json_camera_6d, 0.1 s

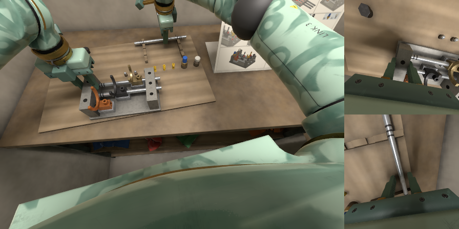R -34 -348 562, -5 23 97, -20 -96 22, 32. L -273 -94 413, 0 41 91, 99 -13 6, 30. Base. Camera 1252, 0 -41 -91
{"right": {"position": [-0.034, -0.348, 0.562], "rotation": [-0.979, 0.179, -0.093, -0.195, -0.956, 0.219], "gripper": 0.032}, "left": {"position": [-0.273, -0.094, 0.413], "rotation": [-0.147, -0.904, 0.402, 0.989, -0.134, 0.062], "gripper": 0.030}, "base": [0.000, 0.000, 0.000]}

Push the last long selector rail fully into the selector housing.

{"right": {"position": [-0.034, -0.345, 0.575], "rotation": [-0.980, 0.178, -0.093, -0.195, -0.956, 0.218], "gripper": 0.032}, "left": {"position": [-0.272, -0.094, 0.413], "rotation": [-0.148, -0.904, 0.402, 0.989, -0.135, 0.060], "gripper": 0.019}, "base": [0.000, 0.000, 0.000]}
